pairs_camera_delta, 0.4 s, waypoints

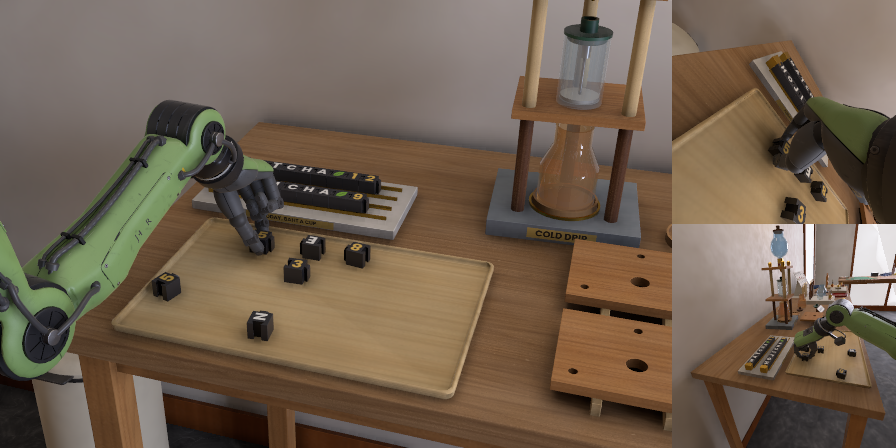R -100 17 1146, 32 85 41, 18 -48 86, 10, tips 15 29 124, 16 64 126, 7 43 69, -10 42 61. Base. Camera 596, 0 -87 -49

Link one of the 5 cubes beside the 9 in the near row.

position x=-1 y=+2 z=+1 rotation rx=-0.9 ry=-3.3 rz=-8.7 grip=+1 thumb thumb_x=+0 thumb_y=-2 thumb_z=+0 index index_x=+0 index_y=+2 index_z=+0 middle middle_x=+0 middle_y=+0 middle_z=+1 ring ring_x=+0 ring_y=+0 ring_z=+0 | base forward=+0 left=+0 turn_left=+0.0
